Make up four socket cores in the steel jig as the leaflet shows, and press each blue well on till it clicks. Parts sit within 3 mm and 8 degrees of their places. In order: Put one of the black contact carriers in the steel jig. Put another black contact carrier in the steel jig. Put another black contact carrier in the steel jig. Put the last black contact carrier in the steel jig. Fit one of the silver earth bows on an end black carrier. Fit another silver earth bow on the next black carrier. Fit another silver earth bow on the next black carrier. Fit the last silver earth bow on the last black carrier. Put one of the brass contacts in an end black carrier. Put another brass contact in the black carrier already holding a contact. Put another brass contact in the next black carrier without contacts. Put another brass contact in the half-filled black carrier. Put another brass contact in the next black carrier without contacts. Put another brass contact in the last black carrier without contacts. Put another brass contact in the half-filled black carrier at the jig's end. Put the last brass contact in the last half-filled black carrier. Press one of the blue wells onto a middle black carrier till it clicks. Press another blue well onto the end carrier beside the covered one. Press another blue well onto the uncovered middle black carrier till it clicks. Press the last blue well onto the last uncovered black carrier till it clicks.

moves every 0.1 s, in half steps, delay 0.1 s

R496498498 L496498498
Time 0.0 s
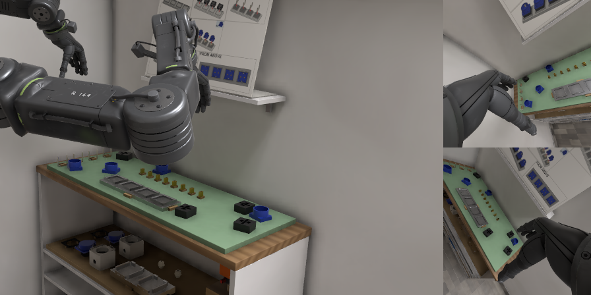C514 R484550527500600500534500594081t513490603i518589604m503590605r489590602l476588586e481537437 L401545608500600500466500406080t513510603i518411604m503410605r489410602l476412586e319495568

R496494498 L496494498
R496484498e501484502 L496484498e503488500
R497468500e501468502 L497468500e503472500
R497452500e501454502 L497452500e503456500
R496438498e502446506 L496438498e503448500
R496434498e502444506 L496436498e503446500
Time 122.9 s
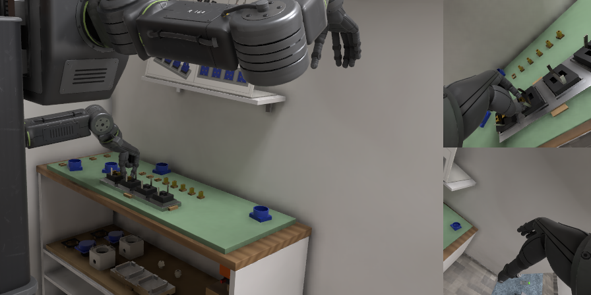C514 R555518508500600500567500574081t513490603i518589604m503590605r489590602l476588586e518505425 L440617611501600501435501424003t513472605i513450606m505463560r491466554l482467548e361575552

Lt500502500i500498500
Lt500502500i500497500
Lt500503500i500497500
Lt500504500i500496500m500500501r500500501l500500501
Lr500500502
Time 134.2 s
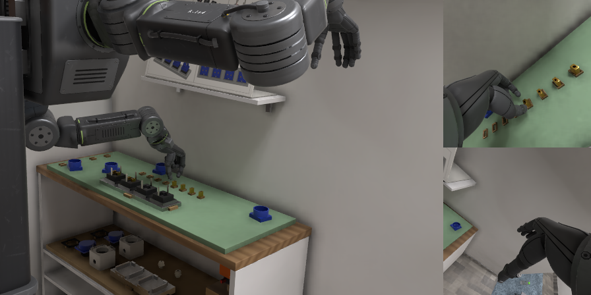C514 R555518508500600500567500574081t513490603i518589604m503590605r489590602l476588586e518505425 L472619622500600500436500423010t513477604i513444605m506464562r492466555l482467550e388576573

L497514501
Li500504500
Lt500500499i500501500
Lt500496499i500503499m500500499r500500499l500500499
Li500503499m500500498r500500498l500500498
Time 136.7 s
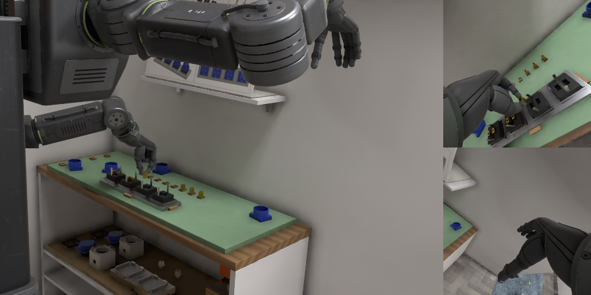C514 R555518508500600500567500574081t513490603i518589604m503590605r489590602l476588586e518505425 L453609599500600501435501424002t513471604i513449605m506464557r492466551l482466546e365576560

L497510501
L496508500
hold
hold
L498500499
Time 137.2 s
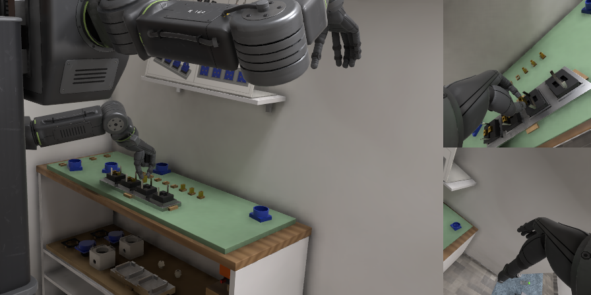C514 R555518508500600500567500574081t513490603i518589604m503590605r489590602l476588586e518505425 L453612598500600501435501424002t513471604i513449605m506464557r492466551l482466546e365576560

hold
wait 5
L497504501
L497510501
L496516500
L496518500
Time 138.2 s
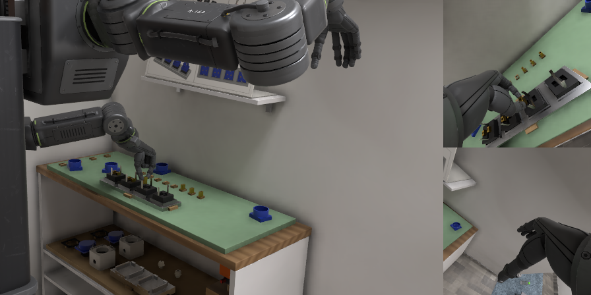C514 R555518508500600500567500574081t513490603i518589604m503590605r489590602l476588586e518505425 L453613599500600501435501424002t513471604i513449605m506464557r492466551l482466546e365576560

L496518500
L498516499
L498512499
hold
hold
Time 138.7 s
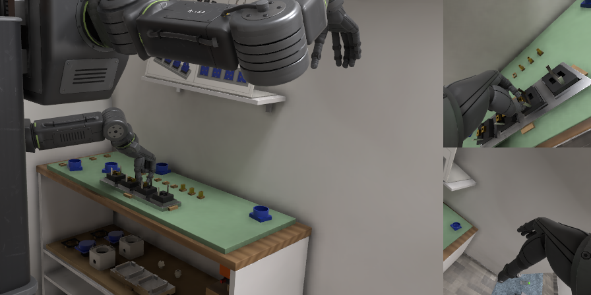C514 R555518508500600500567500574081t513490603i518589604m503590605r489590602l476588586e518505425 L453617598500600501435501424002t513471604i513449605m506464557r492466551l482466546e365576559

hold
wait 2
L497490501
L497482501
L497478501
L496482500
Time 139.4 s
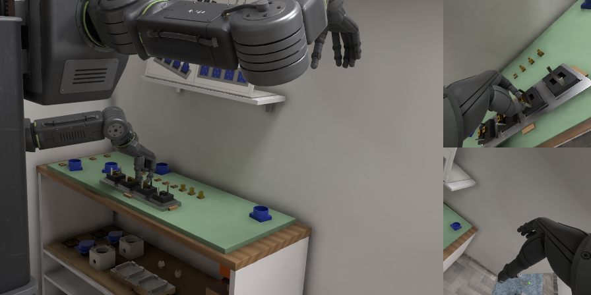C514 R555518508500600500567500574081t513490603i518589604m503590605r489590602l476588586e518505425 L453615598500600501435501424002t513471604i513449605m506464557r492466551l482466546e365576559

L496488500
L496492500
hold
hold
hold
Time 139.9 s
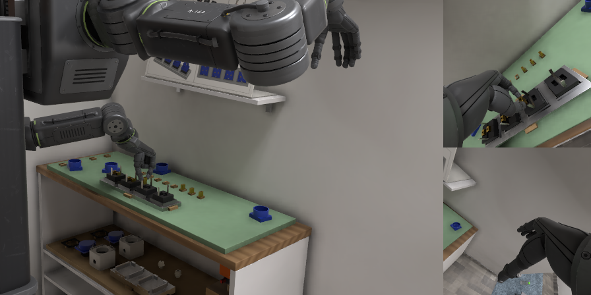C514 R555518508500600500567500574081t513490603i518589604m503590605r489590602l476588586e518505425 L453613598500600501435501424002t513471604i513449605m506464557r492466551l482466546e365576559

hold
L498500499
hold
Lt500496499
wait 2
L496498502498502496500
L495498501495502493500
L495498501493502489500
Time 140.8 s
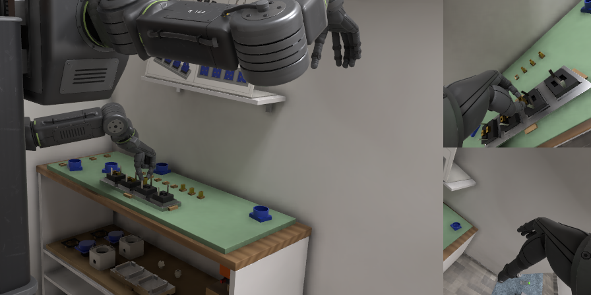C514 R555518508500600500567500574081t513490603i518589604m503590605r489590602l476588586e518505425 L453613598501600500435501424001t512470604i513449605m506464557r492466551l482466546e365576559

L495500501491500488500
L495500504491500488500
L496500502491500488500
L495502501
L496506500496500495500
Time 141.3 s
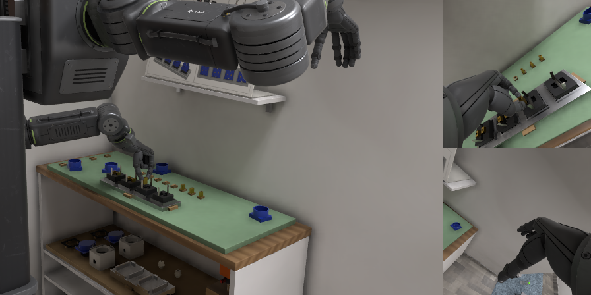C514 R555518508500600500567500574081t513490603i518589604m503590605r489590602l476588586e518505425 L453613599509599494435501424001t512470604i513448605m506464557r492466551l482466546e362575560

L496510500
L497514501
L497516501
L497516501
hold
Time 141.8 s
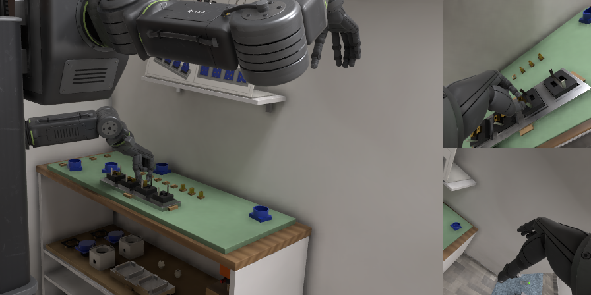C514 R555518508500600500567500574081t513490603i518589604m503590605r489590602l476588586e518505425 L453616599510599492435501424001t512470604i513448605m506464557r492466551l482466546e361575560

hold
hold
hold
Lt500498500i500501500
Lt500501500i500501500
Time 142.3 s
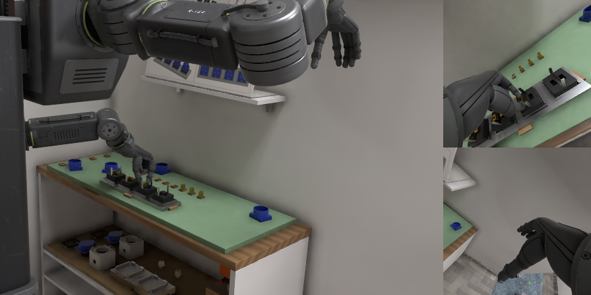C514 R555518508500600500567500574081t513490603i518589604m503590605r489590602l476588586e518505425 L453617599510599492435501424001t512470604i513448605m506464557r492466551l482466546e361575560

Li500499500
Lt500502500i500498500
Lt500502500i500497500
Lt500502500
Lt500504500i500499500m500500502r500500502l500500501
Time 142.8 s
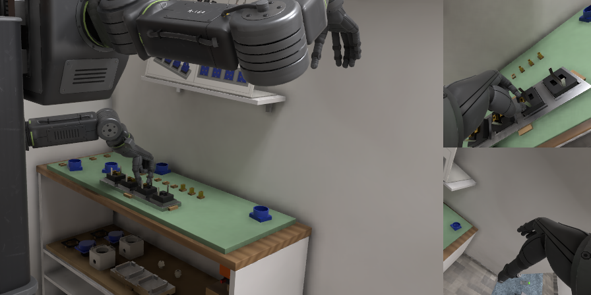C514 R555518508500600500567500574081t513490603i518589604m503590605r489590602l476588586e518505425 L453617599510599492435501424005t512473604i513446605m506464557r492466551l482466546e361575560

Lm500499503
Li500499500r500501502
L497496498t501502500m500500502r500500502l500500501
L497494498m499500502l500500501
L498488499r500500502l500500501
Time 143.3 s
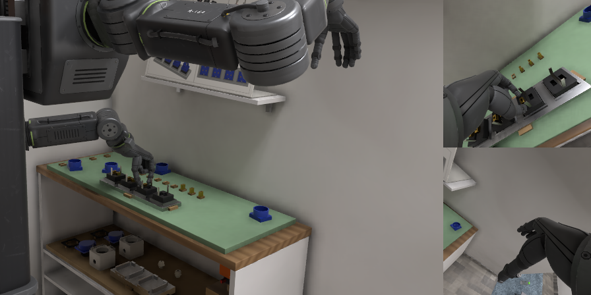C514 R555518508500600500567500574081t513490603i518589604m503590605r489590602l476588586e518505425 L453617599510599492435501424009t512476604i513445605m506463560r492466554l482466547e361575560

L497482501m500500502l500500501
L497474501l501501502
L503468502m500500501
L515466502501500503500
L538470502502502504500
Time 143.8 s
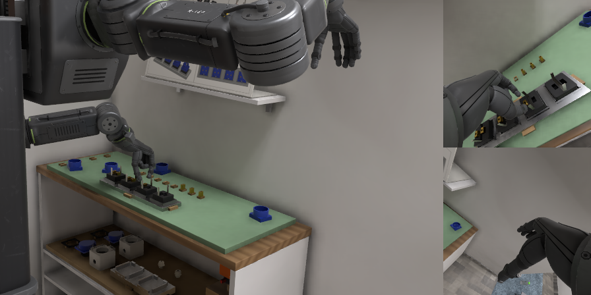C514 R555518508500600500567500574081t513490603i518589604m503590605r489590602l476588586e518505425 L453612599510599493435501424010t513477604i513444605m505463562r492466556l482467550e361575560

L567478504504500505500
L593490508506500506500
L612500510506500506500e613510536
L618508511506500506500e613498552
L617512510504500505500e608488565
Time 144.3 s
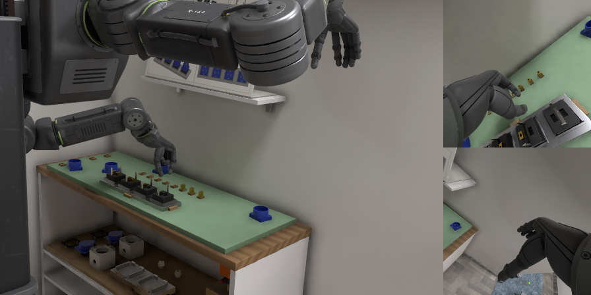C514 R555518508500600500567500574081t513490603i518589604m503590605r489590602l476588586e518505425 L470609600506600496435501424010t513477604i513444605m505463562r492466556l483467550e377578564

L605514510504500505500e601484549
L590518508504500505500e593484531
L570520506504500505500
L549524503504500505500
L529522503
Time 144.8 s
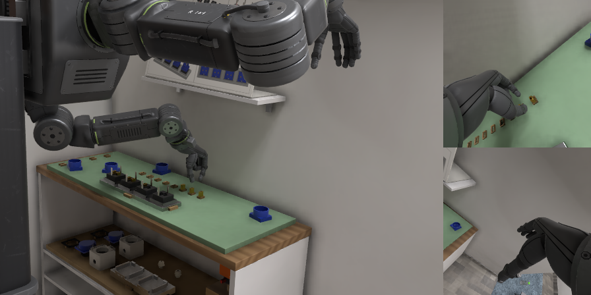C514 R555518508500600500567500574081t513490603i518589604m503590605r489590602l476588586e518505425 L489613602502600498435500424010t513477604i513444605m505463562r492466556l483467550e398575573

L513520501
L503512499
L497506501
hold
hold
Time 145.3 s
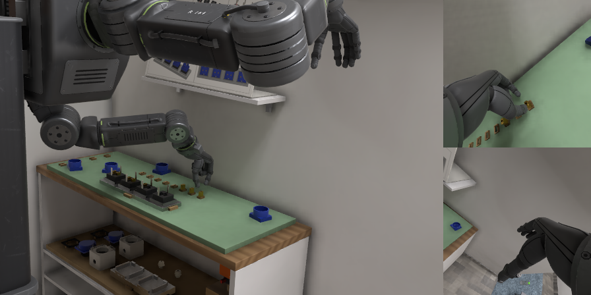C514 R554518508500600500567500574081t513490603i518589604m503590605r489590602l476588586e518505425 L493617602500600500435500424010t513477604i513444605m505463562r492466556l483467550e402574573

hold
L498510499
L496520500503498499500
L496528500
L496526500t500498500i500502500
L498520499t500496500i500504500
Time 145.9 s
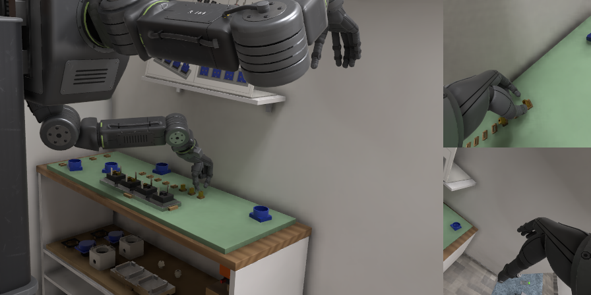C514 R555518508500600500567500574081t513490603i518589604m503590605r489590602l476588586e518505425 L493619603500600501435501424010t513477604i513444605m505463562r492466556l483467550e402574572

L498512499
L498506499t500496500i500504500
Li500503499r500500499
Lt500497499i500504499m500500498r500500498l500500498
Lt499500500i500501500m500500501r499500500l499500500
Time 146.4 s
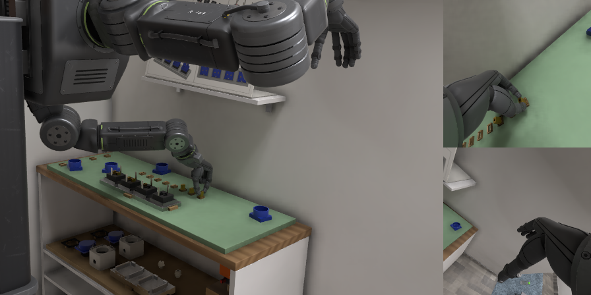C514 R555518508500600500567500574081t513490603i518589604m503590605r489590602l476588586e518505425 L493622602500600501435501424003t513472604i513449605m505463562r492466556l483467550e403574571

Lt500497499i500503499m500500499r500500499l500500499
Lm500500498r500499498l500500499
L497496501r500500498l501500498
L497490501m500500497r500500498
L497482501r500500498l500499498
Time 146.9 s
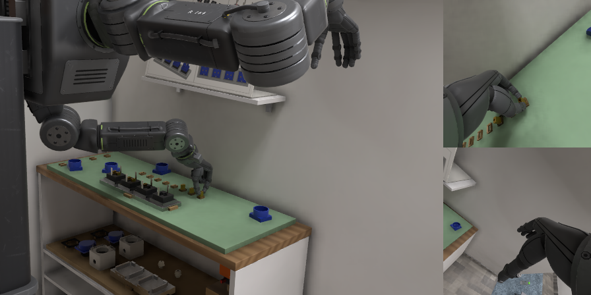C514 R555518508500600500567500574081t513490603i518589604m503590605r489590602l476588586e518505425 L493622602500600501435501424002t513472604i513450604m505463560r492466553l482467548e403574571

L497474501m500500498
L493466496
L486460492
L471456478
L450454462500502500500
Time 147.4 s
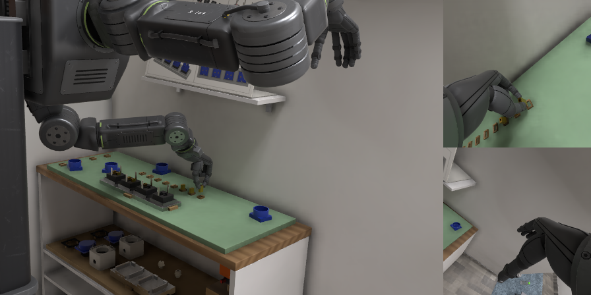C514 R555518508500600500567500574081t513490603i518589604m503590605r489590602l476588586e518505425 L493618602500600501435501424003t513472604i513450604m505463558r492466551l482466546e402575572

L433454445
L419458432500502500500e426514476
L417466431
L420476435500502500500
L433490445
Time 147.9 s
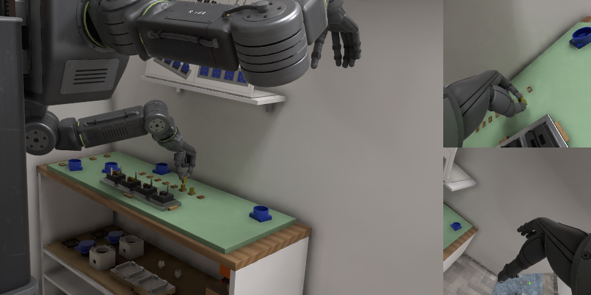C514 R554518508500600500567500574081t513490603i518589604m503590605r489590602l476588586e518505425 L480608591501600501435502424002t513472604i513450604m505463558r492466551l482466546e389577567

L450508459500502500500
L467520474e469502470
L483524485
L492520493
L497516498
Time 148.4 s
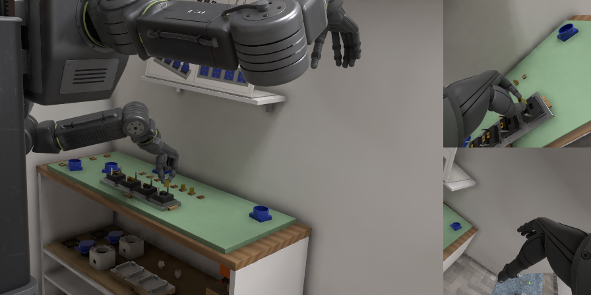C514 R555518508500600500567500574081t513490603i518589604m503590605r489590602l476588586e518505425 L470609583501600502434502425002t513472604i513450604m505463558r492466551l482466546e379578561

L497512501
L497508501
hold
hold
hold
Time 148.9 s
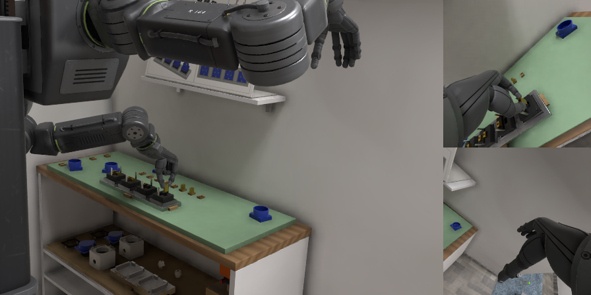C514 R555518508500600500567500574081t513490603i518589604m503590605r489590602l476588586e518505425 L470612583501600501434502425002t513472604i513450604m505463558r492466551l482466546e378578561

L497506498
L497512498502498501500
L496516500
L497518501
L497518501
L498518499
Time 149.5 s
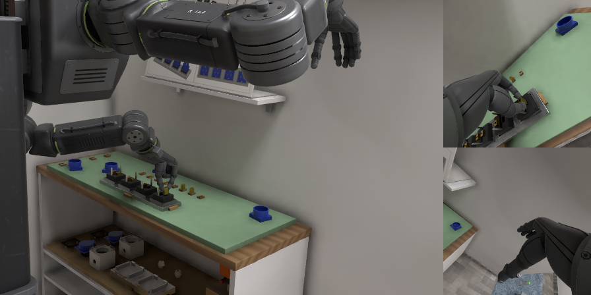C514 R555518508500600500567500574081t513490603i518589604m503590605r489590602l476588586e518505425 L470614583500600502434502425002t513472604i513450604m505463558r492466551l482466546e378578560

hold
hold
hold
L497500501
hold
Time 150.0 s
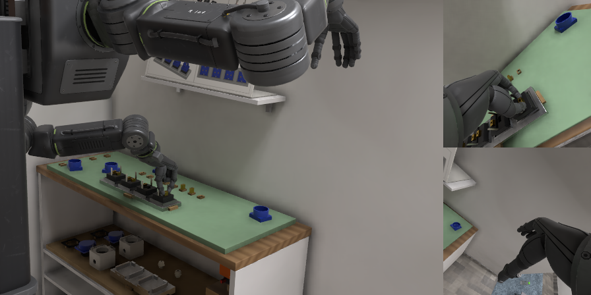C514 R555518508500600500567500574081t513490603i518589604m503590605r489590602l476588586e518505425 L470617583500600502434502425002t513472604i513450604m505463558r492466551l482466546e378578560

hold
hold
Li500502500
Lt500499500i500501500
Lt500501500i500499500
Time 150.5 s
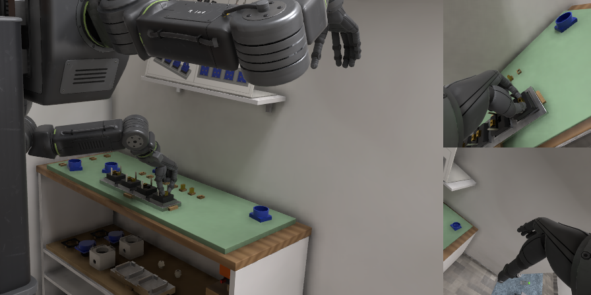C514 R555518508500600500567500574081t513490603i518589604m503590605r489590602l476588586e518505425 L470617583500600502434502424003t513472604i513450605m505463558r492466551l482466546e378578560

Lt500502500
Lt500502500i500498500
Lt500502500i500498500
Lt500502500m500500501r500500501l500500501
Lt500502500i499497500m500500502r500500502
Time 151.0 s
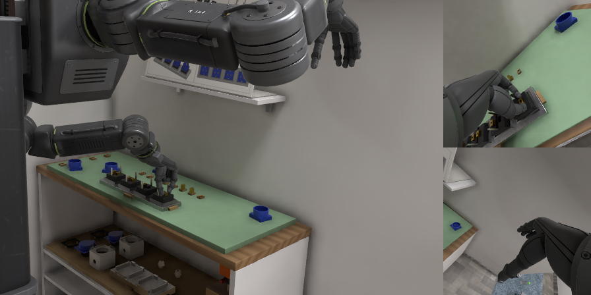C514 R555518508500600500567500574081t513490603i518589604m503590605r489590602l476588586e518505425 L470617583500600502434502424006t513475604i513448605m505463558r492466551l482466546e378578560

L496498500t500502500r500500503
L496496500m500500502r500500502l500500501
L497494501m500500502r500500502l500500501
L498490499i500499500l500500501
L498484499m500500502l500500501
L498474499r500500501
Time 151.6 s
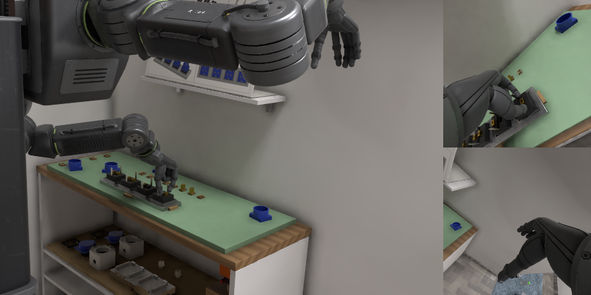C514 R555518508500600500567500574081t513490603i518589604m503590605r489590602l476588586e518505425 L470616583500600502434502424010t512476604i513445605m505463561r492466555l482466548e378578560

L499466502l501501502
L505462512
L513466529
L529478554498500499500
L542492575
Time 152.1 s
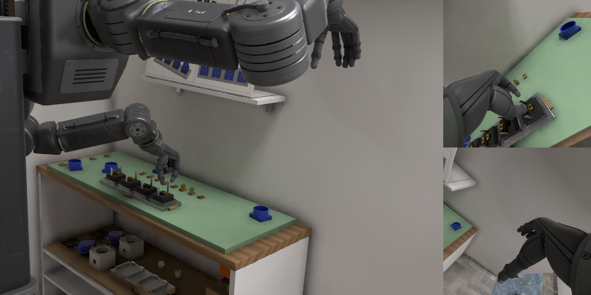C514 R554518508500600500567500574081t513490603i518589604m503590605r489590602l476588586e518505425 L471609585500600502434502424010t512476604i513445605m505463562r492466556l483467550e380578561

L553506589
L555516592
L548520584500500500500e555484548
L539524572500500500500e546484545
L527524553e532484544
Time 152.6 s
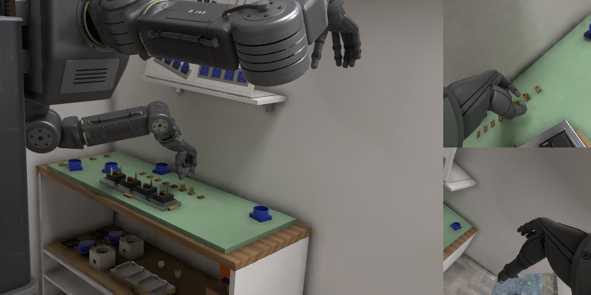C514 R555518508500600500567500574081t513490603i518589604m503590605r489590602l476588586e518505425 L481611602500600501434501425010t512476604i513444605m505463562r492466556l483467550e391576570

L518526536498498499500e519484539
L507522520e509488528
L501518510
hold
hold
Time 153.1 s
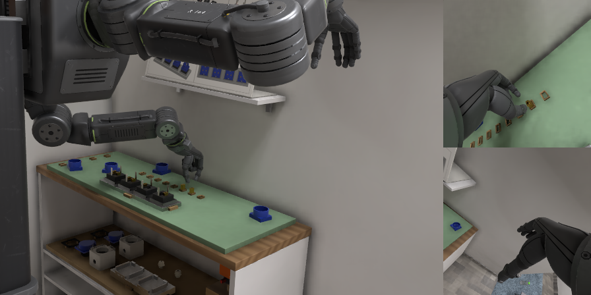C514 R555518508500600500567500574081t513490603i518589604m503590605r489590602l476588586e518505425 L486616609500600500435500424010t512476604i513444605m505463562r492466556l483467550e396574577

hold
L498512496
L498522496500498500500
L499528497
L498526499t500498500i500501500e503498506
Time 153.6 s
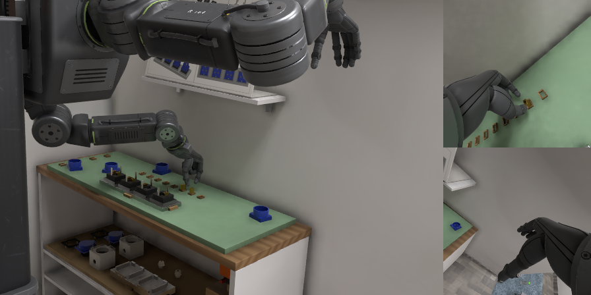C514 R555518508500600500567500574081t513490603i518589604m503590605r489590602l476588586e518505425 L486618609500600500435500424010t512476604i513444605m505463562r492466556l483467550e396574577

L497520501t500496500i500503500
L497512501
L497506501498500499500t500497500i500503500
Li500503500
Lt500497499m500500499r500500499l500500499
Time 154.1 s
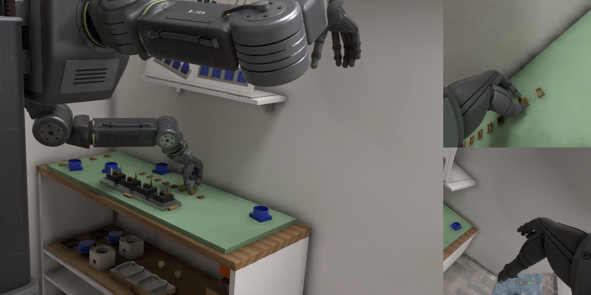C514 R555518508500600500567500574081t513490603i518589604m503590605r489590602l476588586e518505425 L486623609500600500436500423004t513473604i513448605m505463562r492466556l483467550e396574578

Lt500500501i500500501m499500500r499500500l499500500
Lt500499500i500501500
Lt500497499i500504499m500500499r500500498l500500499
L498496499t501495499i501506499m501500497l501500498
L497490498i501505499
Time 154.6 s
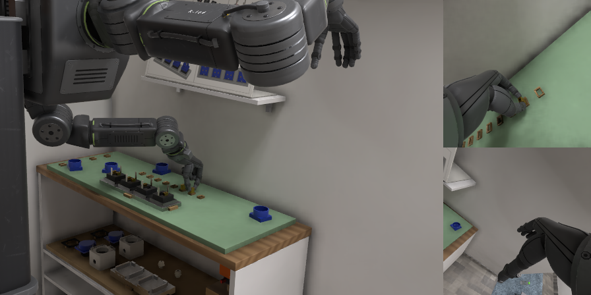C514 R555518508500600500567500574081t513490603i518589604m503590605r489590602l476588586e518505425 L486623609500600499436500423002t513471604i513449605m505463561r491466554l482467549e396574578

L497482498t500496499m500500497r500500498l501500498
L496474500
L495468497t500497499i500503499r500499498l500499499
L489460491t500498499i500502499r500499499
L476456474t500498500m500500501
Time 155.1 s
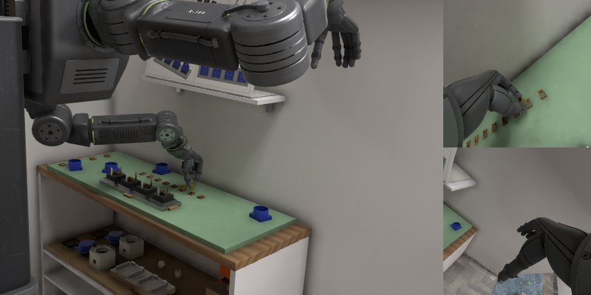C514 R555518508500600500567500574081t513490603i518589604m503590605r489590602l476588586e518505425 L486618609500600500436500423002t513471604i513450605m505463558r492466552l482467547e395573578

L459454455500502500500t500497499r500500501
L442454436t500495499i500503499
L430458425m500500499r499500500
L428466421500502500500i501504499r500500499e432508474
L433476424500504500500t501496499l500500499
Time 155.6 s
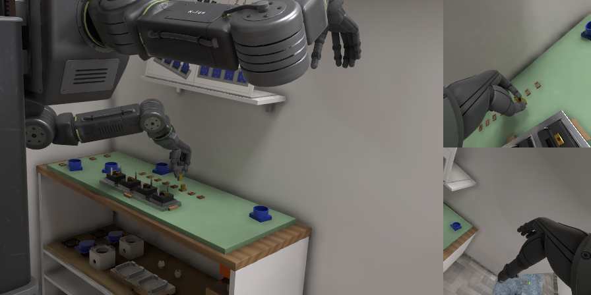C514 R554518508500600500567500574081t513490603i518589604m503590605r489590602l476588586e518505425 L476609598501600500435500424002t512471604i513450605m505463559r492465552l482466547e386575575

L444492437
L457508452
L471520469
L484524484
L491520495
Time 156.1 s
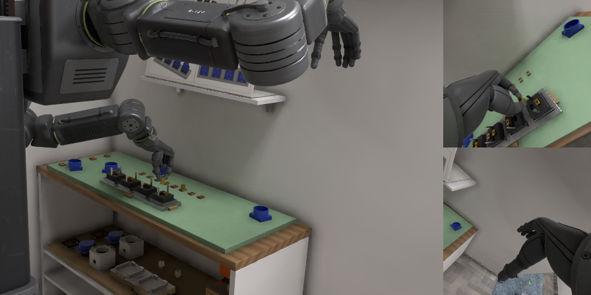C514 R555518508500600500567500574081t513490603i518589604m503590605r489590602l476588586e518505425 L467609587501600500434501425002t513471604i514450605m505463558r492466551l482466546e375576570

L496516500
L497510501
L498508499
hold
hold
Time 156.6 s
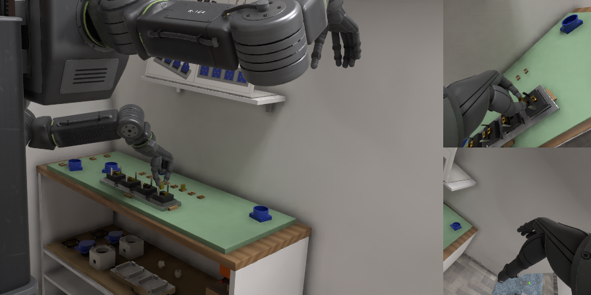C514 R555518508500600500567500574081t513490603i518589604m503590605r489590602l476588586e518505425 L466612586501600500434500425002t513471604i514450605m505463558r492466551l482466546e374576569

hold
L496506500501500498500
L493512500
L493518500501498498500
L496518500
L498518499
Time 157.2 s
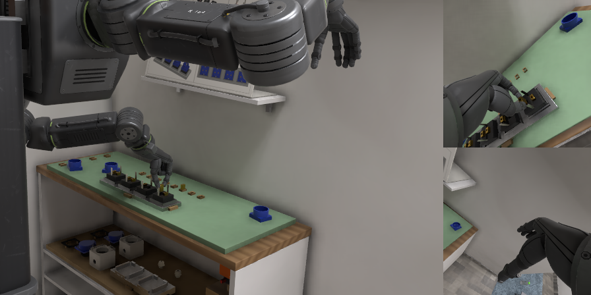C514 R555518508500600500567500574081t513490603i518589604m503590605r489590602l476588586e518505425 L466614586501600500434501425002t513471604i514450605m505463558r492466551l482466546e373576568

L498516499
hold
hold
hold
hold
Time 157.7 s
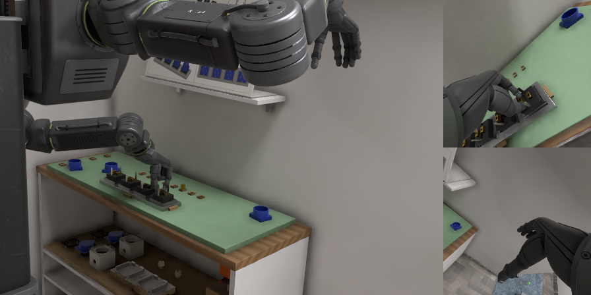C514 R555518508500600500567500574081t513490603i518589604m503590605r489590602l476588586e518505425 L466617586501600500434501425002t513471604i514450605m505463558r492466551l482466546e373576568

Lt500498500i500502500
Lt499500500i500501500
Lt500501500i500499500
Lt500502500i500498500
Lt500502500i500497500
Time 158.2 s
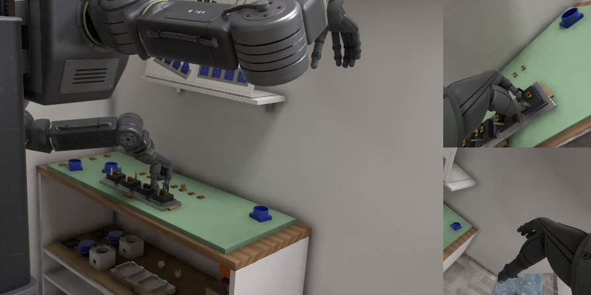C514 R555518508500600500567500574081t513490603i518589604m503590605r489590602l476588586e518505425 L466617586501600500434501425003t513472605i513449606m505463558r492466551l482466546e373576568

Lt500503500i500497500
Lt500504500m500500502r500500502l500500501
Li499498500l500501502
Lr500501502
Lm500500502r500500502l501501502
